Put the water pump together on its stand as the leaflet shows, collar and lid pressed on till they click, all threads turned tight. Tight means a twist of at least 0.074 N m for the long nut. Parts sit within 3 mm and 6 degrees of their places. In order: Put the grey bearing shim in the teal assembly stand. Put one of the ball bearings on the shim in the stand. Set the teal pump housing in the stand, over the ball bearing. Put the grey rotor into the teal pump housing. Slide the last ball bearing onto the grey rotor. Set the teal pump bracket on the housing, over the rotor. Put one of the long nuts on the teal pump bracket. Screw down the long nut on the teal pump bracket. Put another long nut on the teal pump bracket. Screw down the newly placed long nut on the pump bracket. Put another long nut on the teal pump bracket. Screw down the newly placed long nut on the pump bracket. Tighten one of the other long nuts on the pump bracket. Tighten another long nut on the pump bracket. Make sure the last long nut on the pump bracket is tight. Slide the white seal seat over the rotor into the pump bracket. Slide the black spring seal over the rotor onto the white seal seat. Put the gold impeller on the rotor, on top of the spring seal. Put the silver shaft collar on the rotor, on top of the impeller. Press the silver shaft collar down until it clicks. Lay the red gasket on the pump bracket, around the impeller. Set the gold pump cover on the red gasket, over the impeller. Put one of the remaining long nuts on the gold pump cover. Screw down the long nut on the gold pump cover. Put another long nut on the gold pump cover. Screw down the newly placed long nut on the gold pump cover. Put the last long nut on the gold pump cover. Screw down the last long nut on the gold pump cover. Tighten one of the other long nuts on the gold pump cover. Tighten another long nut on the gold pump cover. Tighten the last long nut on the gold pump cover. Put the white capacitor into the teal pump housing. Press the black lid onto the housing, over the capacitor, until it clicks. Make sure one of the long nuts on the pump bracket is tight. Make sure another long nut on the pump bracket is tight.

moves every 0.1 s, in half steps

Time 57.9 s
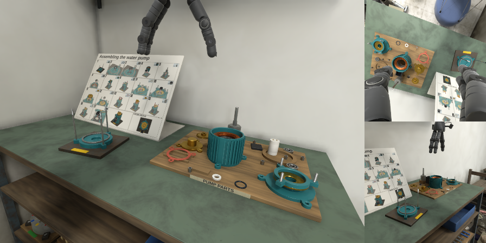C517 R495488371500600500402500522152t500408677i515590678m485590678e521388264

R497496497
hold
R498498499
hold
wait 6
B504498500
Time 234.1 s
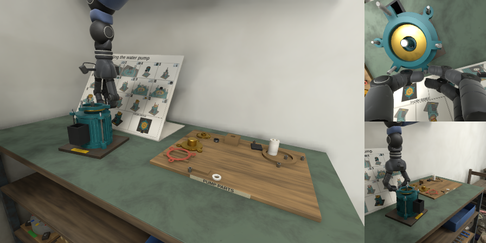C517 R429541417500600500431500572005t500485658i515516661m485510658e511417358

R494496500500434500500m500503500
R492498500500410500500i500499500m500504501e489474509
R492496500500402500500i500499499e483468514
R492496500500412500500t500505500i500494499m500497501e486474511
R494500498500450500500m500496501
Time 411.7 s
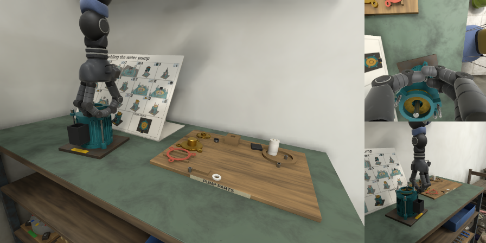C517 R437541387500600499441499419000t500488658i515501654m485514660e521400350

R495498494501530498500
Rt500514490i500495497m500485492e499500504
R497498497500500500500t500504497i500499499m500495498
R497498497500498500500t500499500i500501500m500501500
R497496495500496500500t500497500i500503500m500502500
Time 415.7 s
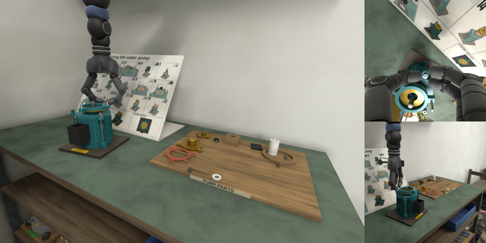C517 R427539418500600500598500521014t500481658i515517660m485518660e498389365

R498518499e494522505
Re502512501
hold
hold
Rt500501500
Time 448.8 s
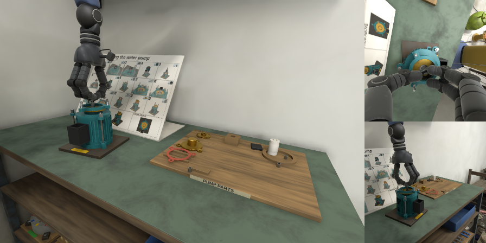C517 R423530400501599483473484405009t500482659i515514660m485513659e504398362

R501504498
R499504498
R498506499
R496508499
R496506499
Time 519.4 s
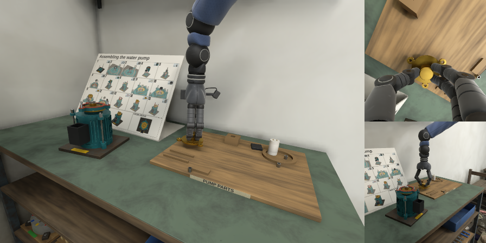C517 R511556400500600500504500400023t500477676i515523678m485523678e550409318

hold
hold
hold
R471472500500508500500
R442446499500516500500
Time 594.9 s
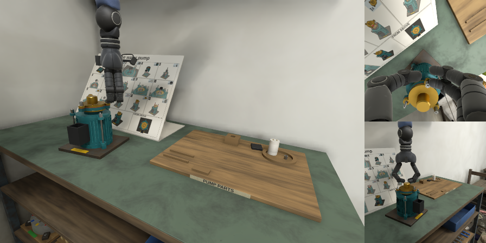C517 R439532406499600500540500408014t500481658i515517660m485519661e519401352

R465498498
R481498492m500496499
R497498480m500495498
R506498481
Rm500500499
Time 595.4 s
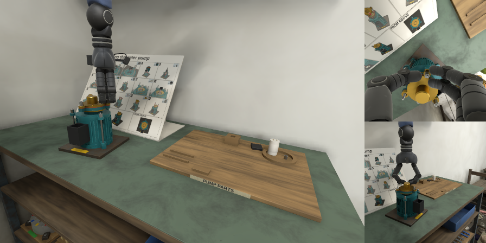C517 R435532403500600500540500408013t500481659i515517660m485517660e519402353

Rm500501500
hold
hold
hold
R503498503500462500500t500501499i500499499
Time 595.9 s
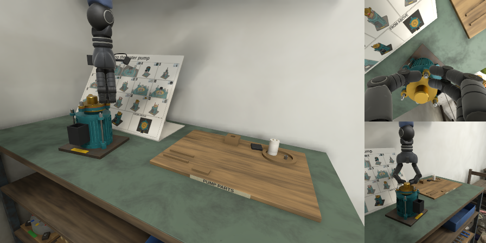C517 R435532403500600500540500408014t500481659i515517660m485517660e519402353

R508496507500422500500t500502500i500498500m500498501
R504496507500406500500t500502499i500498499m500499500e489472507
R494496505500410500500t500502500i500498500m500498500
R493498502500442500500t500504500i500495500m500495500
R496500499500478500500
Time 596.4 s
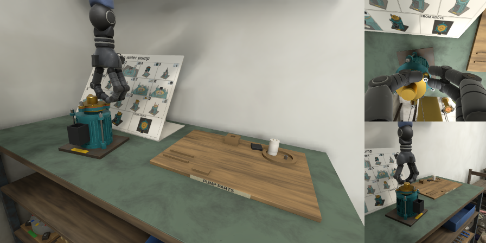C517 R436532405500600500590500456008t500484658i515514660m485515660e516396354

R499500498500498500500t500504500i500496500m500501500
R499498498502508501500t500503500i500495500m500501499
R499498496502540501500t500500501
R502498494500576500500t500500499i500500499m500496499e515522490
R502498492500594500500t500502498i500500499m500495499
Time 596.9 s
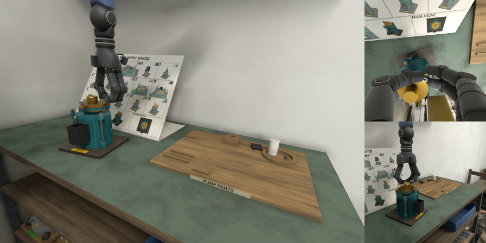C517 R436533405499600500575501433002t500487659i515508660m485515660e518399353

R502498492500598500500t500504497i500499498m500494498
R501498490500598500500t500505497i500497498m500494497
R499498489501598498500m500493497e511526491
R497498491499598498500t500506497i500498499e503522497
R495498490498592499500t500505497m500494497e509524492
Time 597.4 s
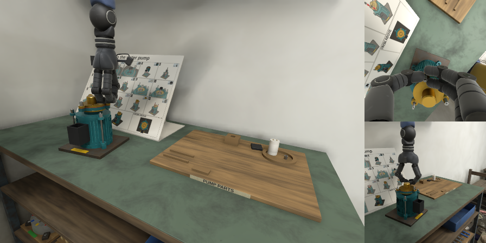C517 R437533403500600500492500400000t500488658i515506657m485513660e521406350

R493498494500560500500t500502499m500498499
R495498494500522500500t500499500i500501500m500501500
Rt500498500i500503500m500502500
R496494499500494500500t500497500i500504501m500503500
R498494501500464500500m500502500
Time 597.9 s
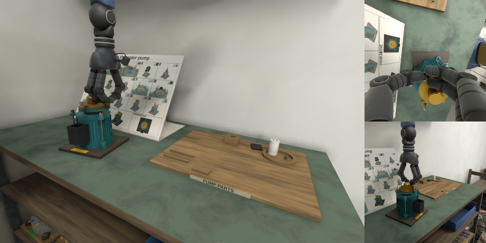C517 R437532402499600500467500406003t500485658i515508657m485515660e522408350

R499496504501430498500i500502500m500500499
R498498506501410498500i500504501m500499500
R496498507500406500500i500504501
R496496507500406500500t500499501i500504502e491470510
R496496505500406500500e486468511
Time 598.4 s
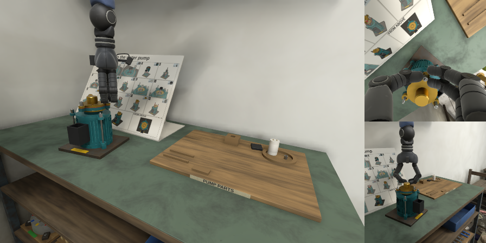C517 R437532404500600500543500410007t500484658i515513659m485515660e519402352

R493496504500404500500
R491498502500402500500t500501500i500500501m500499500
R493496502500428500500t500505500i500496501m500495500
R496500501500470500500i500495500
Rt500505500i500495500m500500499
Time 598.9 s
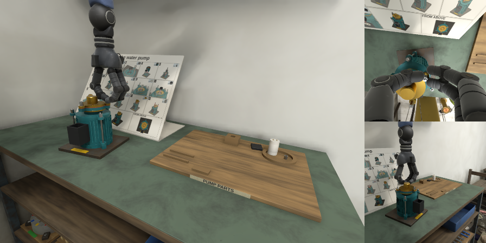C517 R436532405500600500591500458002t500487659i515511660m485513661e516397354

R498500499t500500499i500499500m500498499
R501500498500528500500t500502498i500498499m500495498e507506496
R504498495500568500500t500504496i500497497m500493497
R502498492500592500500t500504498i500498498m500495498
R501500490500598500500t500504497m500494497
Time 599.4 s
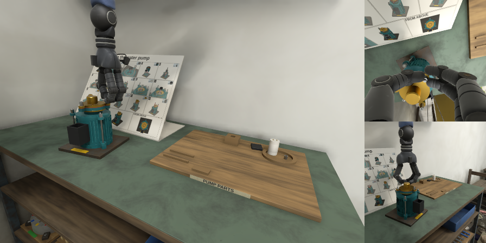C517 R437532404500600500565500424000t500488658i515507658m485513660e519400352

R499498489500598500500t500505497i500499499e514528489
R497498489501598498500i500498499m500492496
R495498490501598498500t500507497i500497499
R495498490500596500500i500498499e509526492
R494498492500572500500t500503498i500500499m500496498
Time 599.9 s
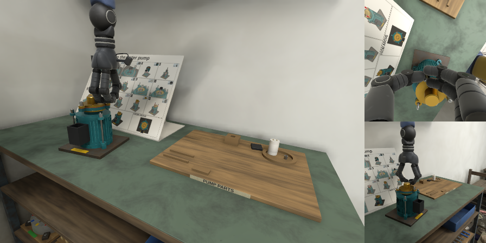C517 R437532403500600501479501402000t500488658i515505657m485513660e522407350

R495498494500532500500t500500499i500502501m500499500
Rt500498500i500503501m500501500
R497496497498498499500t500497500i500504501m500503500
Ri500504500m500503500
Rm500502500
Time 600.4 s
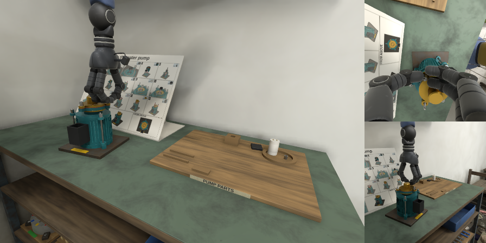C517 R437532402500600500466500406005t500485658i515509658m485516661e522408350

R499496498m500500499
Rm500499500
Ri500502501
Rt500497500i500506501m500502500
R496496499i500506502
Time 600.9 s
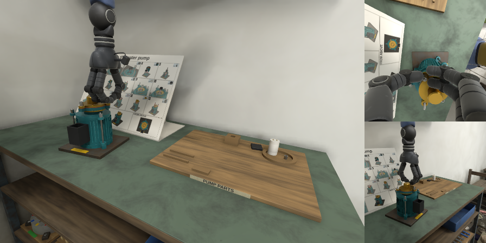C517 R437532402500600500466500406008t500484658i515512658m485516660e522408350

R509482498
R531462495
R564462490i500501501
R596484485500502500500t500499501i500501501
R618504483500504500500e571496429
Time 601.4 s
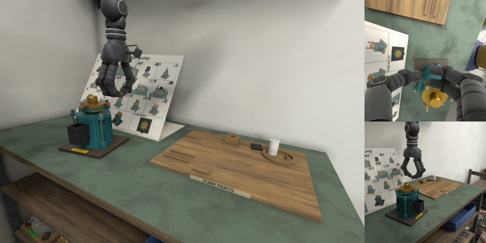C517 R450526400500600500466500406013t500481658i515517660m485518660e532404341

R622512484500504500500
R619512485500504500500
R622514484e557504427
R622516484501504498500e550500431
R619516485
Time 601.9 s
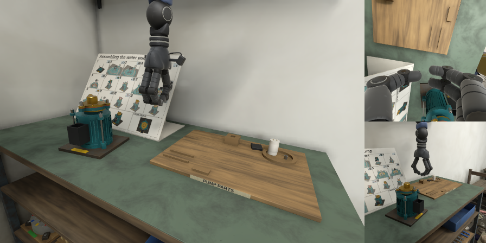C517 R484531396499600500462500407014t500480659i515517660m485518660e548403320

R620518483501504498500
R622518482
R622518482501504498500e535506439
R620518483e527502445
R619518485500502500500e523504450
